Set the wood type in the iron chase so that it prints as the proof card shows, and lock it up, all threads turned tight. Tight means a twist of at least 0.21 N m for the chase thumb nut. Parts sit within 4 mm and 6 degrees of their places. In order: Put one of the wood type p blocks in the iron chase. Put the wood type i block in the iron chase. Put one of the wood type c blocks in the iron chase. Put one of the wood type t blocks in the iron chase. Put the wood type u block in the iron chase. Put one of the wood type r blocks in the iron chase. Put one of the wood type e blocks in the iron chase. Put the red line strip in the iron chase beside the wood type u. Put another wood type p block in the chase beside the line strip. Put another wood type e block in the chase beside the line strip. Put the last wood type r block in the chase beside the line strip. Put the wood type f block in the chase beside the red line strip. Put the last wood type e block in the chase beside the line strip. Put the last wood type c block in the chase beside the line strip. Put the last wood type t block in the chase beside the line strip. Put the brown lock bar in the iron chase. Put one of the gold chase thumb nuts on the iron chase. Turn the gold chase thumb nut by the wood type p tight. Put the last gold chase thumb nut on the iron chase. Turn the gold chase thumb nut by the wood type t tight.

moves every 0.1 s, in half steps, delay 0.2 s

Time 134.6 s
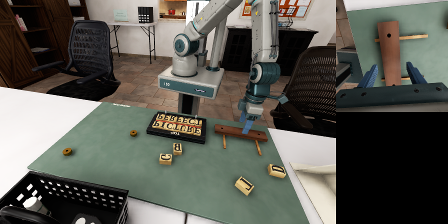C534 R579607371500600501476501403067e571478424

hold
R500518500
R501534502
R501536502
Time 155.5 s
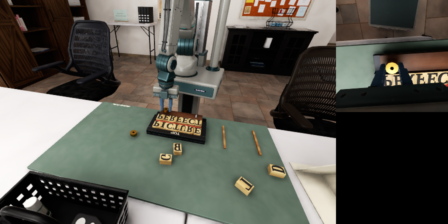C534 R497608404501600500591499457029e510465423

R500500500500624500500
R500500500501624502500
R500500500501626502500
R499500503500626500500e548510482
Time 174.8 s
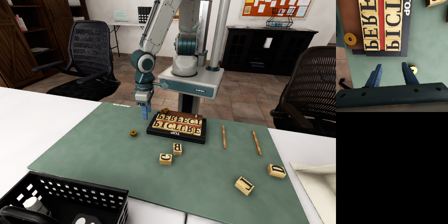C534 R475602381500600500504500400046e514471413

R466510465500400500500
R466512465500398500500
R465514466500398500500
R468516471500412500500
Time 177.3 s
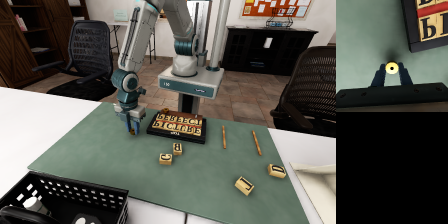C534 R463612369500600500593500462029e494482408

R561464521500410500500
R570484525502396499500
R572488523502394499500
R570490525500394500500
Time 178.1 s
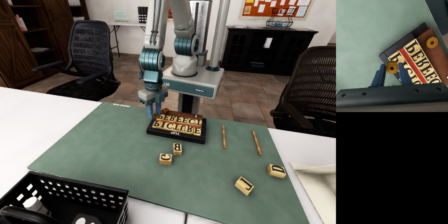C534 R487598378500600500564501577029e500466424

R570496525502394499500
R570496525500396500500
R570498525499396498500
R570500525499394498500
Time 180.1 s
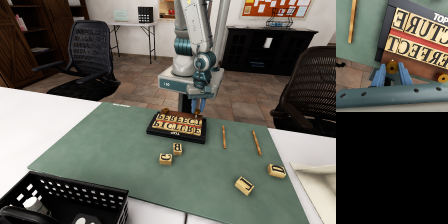C534 R534605395500600500401500484029e507466422

R500512500
R500512500
R500510500
R500506500
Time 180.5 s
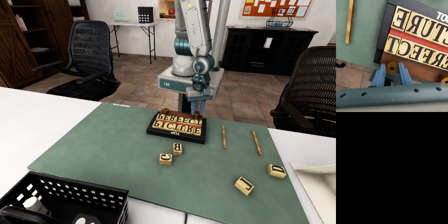C534 R533607395501600500401501484029e508468420

hold
hold
R500502500500550500500e528496498
R500502500500600500500
R500502500501624502500
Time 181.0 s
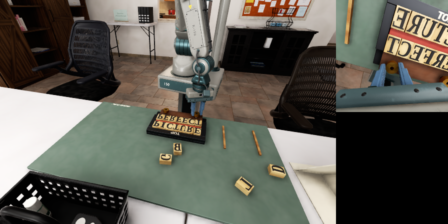C534 R533607395501600499401501487029e510467419

R500502500500626500500
R500502500500628500500
R500502500500628500500
R500502500500628500500
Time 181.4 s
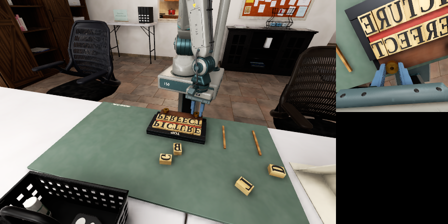C534 R533608395501600499425501567029e519466420

R500502500500628500500
R500502500500628500500
R500502500500628500500
R500502500500626500500
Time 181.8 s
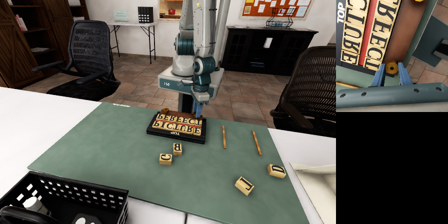C534 R533608395500600499506501600029e526465421

R500502500500626500500e534502503
R500502500499628498500
R500502500499628498500
R500502500500628500500
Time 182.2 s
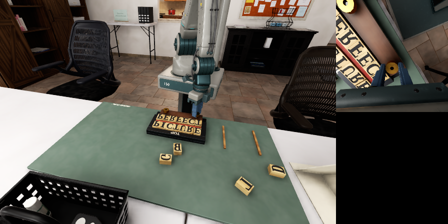C534 R533608395500600500574500567029e530465421

R498502501500628500500
R498502501500628500500
R498502501500626500500e542506501
R498502501500626500500
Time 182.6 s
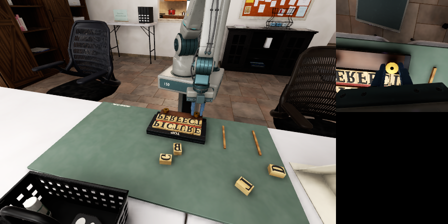C534 R533608395500600500596500472029e538466422

R498502501500626500500
R498502501500628500500
R498502501500628500500
R498502501500628500500
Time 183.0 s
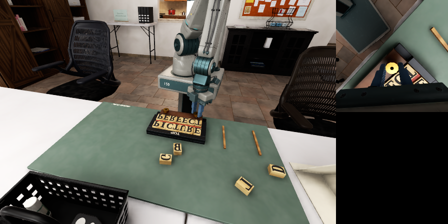C534 R533608395500600500538500408029e547467423

R499502503500626500500e552516505
R499502503498626501500
R499502503500626500500
R498502501500628500500
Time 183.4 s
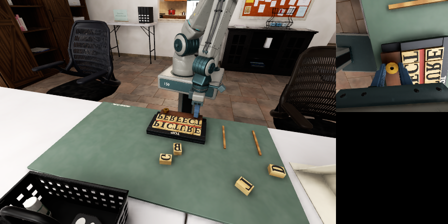C534 R533608395501600501461501408029e554469424

R498502501501620502500
R498502501501578502500
hold
hold
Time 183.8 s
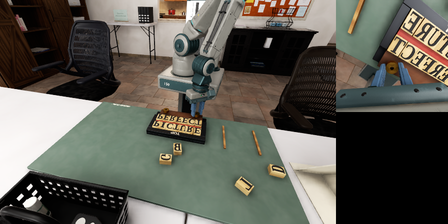C534 R533608395500600501402500479029e565473426

R498502501500500500500
hold
hold
R498502501500498500510
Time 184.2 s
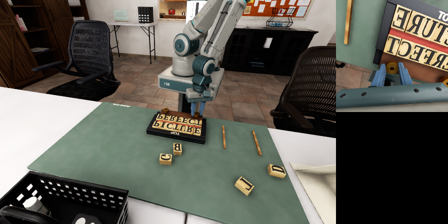C534 R533608395501600500401501485029e565473426

R499502503500498500509
hold
R500500500
R500500500500492500500
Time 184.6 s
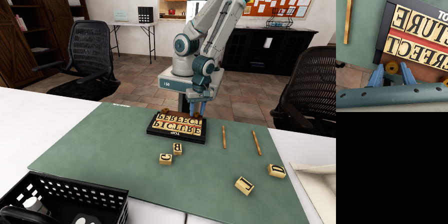C534 R533609395501600500401501484038e565473425

R500498500500450500500e491496501
R500498500500404500500
R500498500500380500500
R499500498500374500500
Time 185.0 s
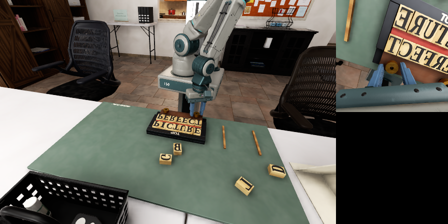C534 R533608395500600500407501463038e562472425

R500500500500374500500
R500500500500374500500
R500498500500374500500
R500498500500374500500
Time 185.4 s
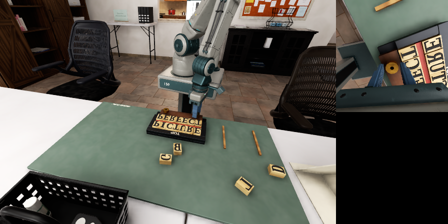C534 R533608395500600500471500404038e552469424

R500500500500374500500
R500500500500374500500
R500500500500374500500
R500500500501374502500
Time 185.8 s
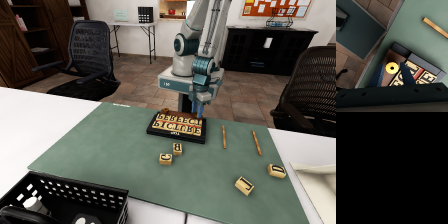C534 R533608395500600500557500418038e542466423

R500500500501374502500
R500500500500376500500
R498500501502376499500
R498500501500376500500
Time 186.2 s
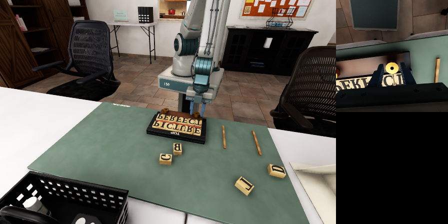C534 R534608395500600500600500494038e535465422

R500500500500374500500
R500500500500374500500
R500500500500374500500
R500500500500376500500e479500497
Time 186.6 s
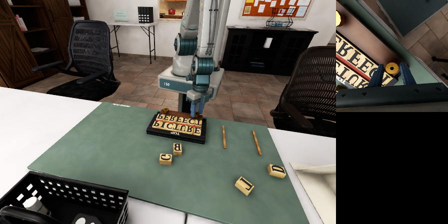C534 R533608395501600500567500574038e528465421

R500500500500376500500
R500500500500374500500
R500500500500374500500
R500500500500374500500
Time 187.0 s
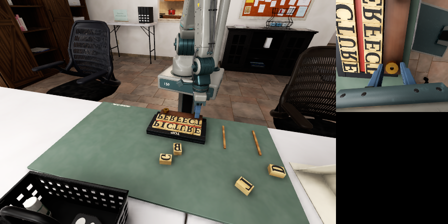C534 R533608395501600500496500600038e525465421

R500500500498374501500
R500500500498376501500
R498500501500376500500
R500500500500384500462
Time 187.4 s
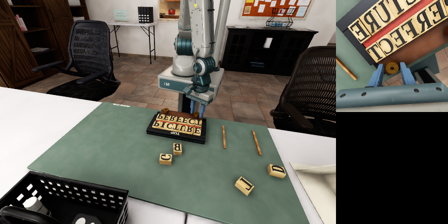C534 R534608395501600500419501558038e517466420

R500500500500424500500
R501500502500470500500
R500500500
R500500500500510500500
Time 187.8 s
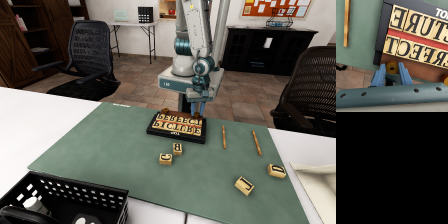C534 R533608395500600499401500484029e509468419

R500500500500550500500
R500500500500596500500
R500500500500622500500
R500500500500626500500
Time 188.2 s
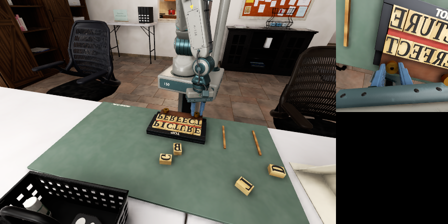C534 R533608395500600499400500506029e513467419

R501500502500626500500
R501500502500626500500
R501500502499626498500e539496504
R500500500499626498500
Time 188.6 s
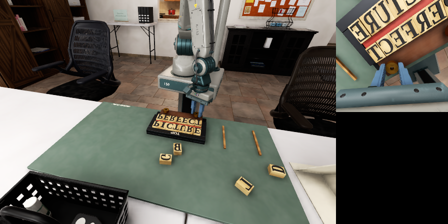C534 R533608395500600500443500582029e521466420

R500500500500626500500
R500500500500626500500
R500500500500624500500
R500500500500624500500
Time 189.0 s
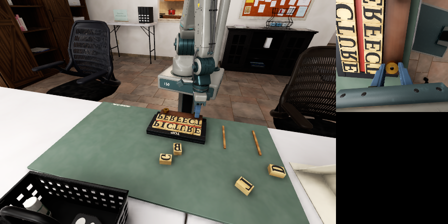C534 R533608395500600500529500596029e528465421

R500500500500626500500
R500500500500626500500
R500500500500626500500
R500500500500626500500
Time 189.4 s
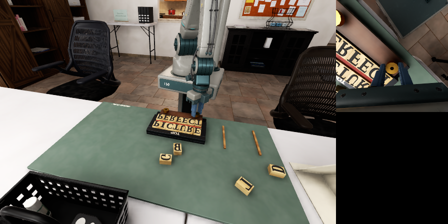C534 R533608395500600500593500537029e534465421

R500500500500626500500e541504506
R500500500500624500500
R498500501500624500500
R498500501500626500500
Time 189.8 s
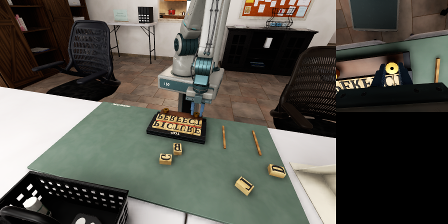C534 R533608395500600500587500451029e541466422

R498500501500626500500
R498500501498626501500
R498500501501626502500
R498500501501626502500
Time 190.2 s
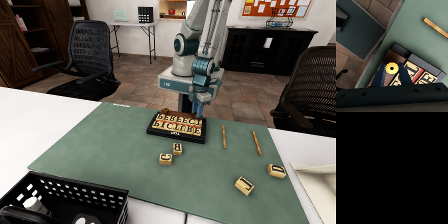C534 R533608395501600500516500401029e549468423

R498500501500626500500e556518508
R499500503500626500500
R499500503501624502500
R499500503501616502500
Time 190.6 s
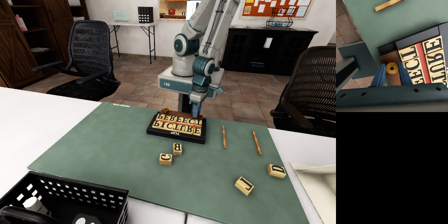C534 R533608395501600501441501419029e557470424

R499500503501576502500
R499500503501532502500
hold
hold
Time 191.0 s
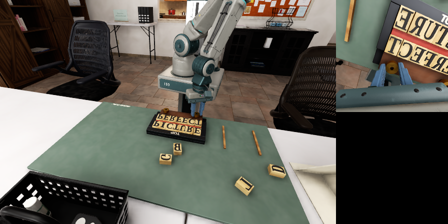C534 R533609395501600501401501484029e566474426

R499500503500498500510
R499500503500498500509
hold
hold
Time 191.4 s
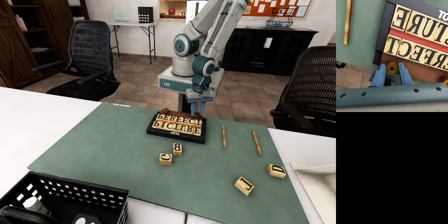C534 R533609395501600500401501485039e566474426

R500500500501492502500
R500500500500450500500
R500500500500404500500
R497498499500378500500
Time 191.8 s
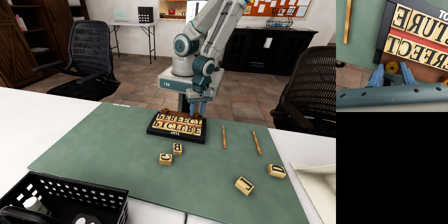C534 R533609395500600501401500483038e566474426

R499498498500374500500e457482493
R500500500500374500500
R500500500500374500500
R500500500500374500500
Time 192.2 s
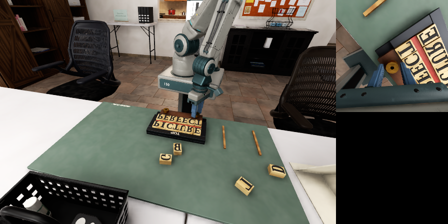C534 R533608395500600501441500419038e557470425

R500500500500374500500
R500500500502374499500
R500500500502374499500
R500498500500374500500
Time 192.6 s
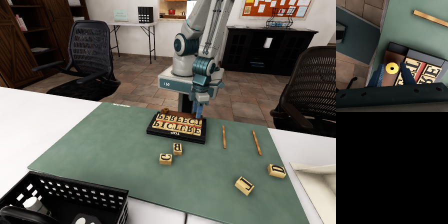C534 R533609395500600500537500407038e545467423

R498500501500374500500
R500500500500374500500
R499500498500376500500
R500498500500376500500
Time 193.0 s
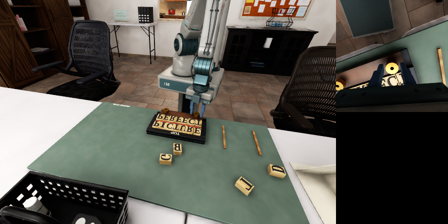C534 R533608395500600500596500472038e537466422

R500500500500376500500
R500500500500374500500
R500500500500374500500e479500497
R500500500500374500500
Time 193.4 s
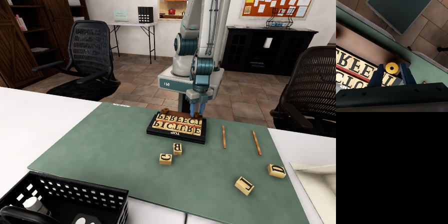C534 R533608395501600500582500557038e530465421

R501500502501374502500
R498500501501376502500
R500500500500376500500
R500500500500376500500
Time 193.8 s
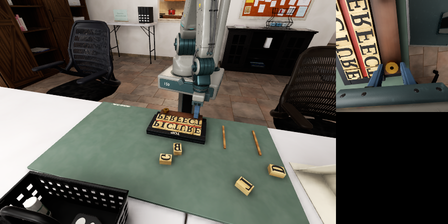C534 R534608395500600500506500600038e526466420

R500500500500374500500
R500500500500374500500
R500500500500374500500
R500500500500376500500
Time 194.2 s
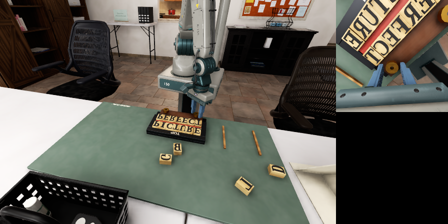C534 R534608395500600500434500575038e520466420

R500500500500384500462
R497500499500424500500
hold
hold
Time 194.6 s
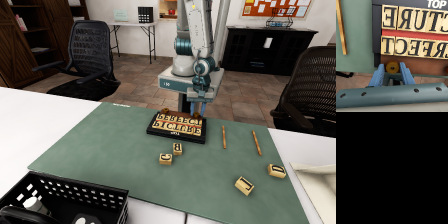C534 R533608395500600500401500490029e510468419

R502500499499510498500
R500500500499550498500
R500500500500596500500
R500500500502622499500
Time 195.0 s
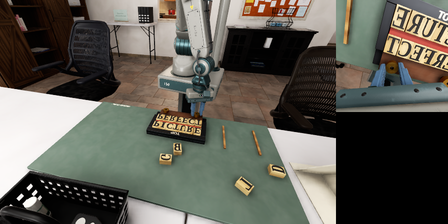C534 R533608395500600499401500489029e511467419

R500500500500626500500
R500500500500626500500
R500500500500626500500
R500500500500626500500e542496505
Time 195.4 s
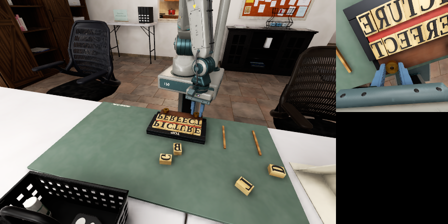C534 R534608395500600500419500558029e517467419

R500500500500626500500
R500500500500626500500
R498500501500626500500
R498500501500626500500
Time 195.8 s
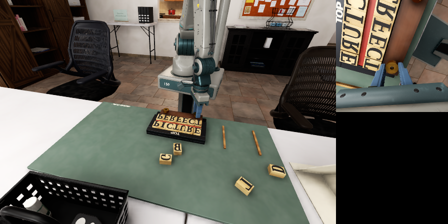C534 R534608395501600500507500600029e526466420

R498500501500624500500
R498500501500624500500
R498500501500626500500
R499500503501626502500
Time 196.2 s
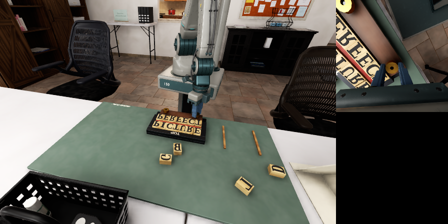C534 R534608395501600500575500566029e530466421

R499500503501626502500
R499500503500626500500
R499500503500626500500e544506504
R499500503500624500500
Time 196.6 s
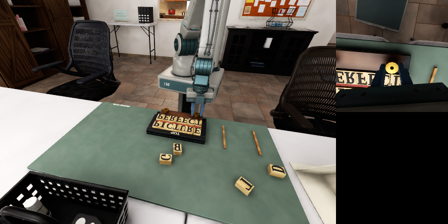C534 R533608395500600500596500471029e539466422

R499500503500624500500
R501500502500626500500
R501500502500626500500
R501500502500626500500
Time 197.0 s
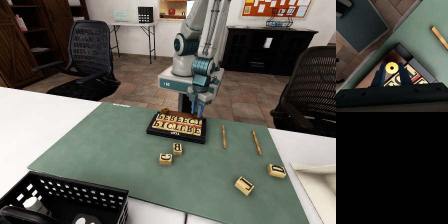C534 R533609395500600500537500407029e548468423

R501500502500624500500
R501500502500624500500
R501500502500626500500
R501500502500626500500e553522507
